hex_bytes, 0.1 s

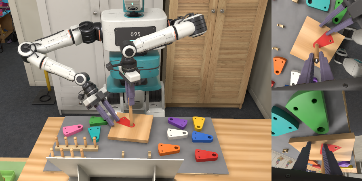R -116 835 1048, 59 71 -39, 56 -1 83, 32. L -32 710 1035, 2 100 0, -44 1 90, 14. Base. Camera 1681, -1 53 85, 100 1 0

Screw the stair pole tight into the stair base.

800800800800800800BF580380A7FF8047FDAD5FF5800800800
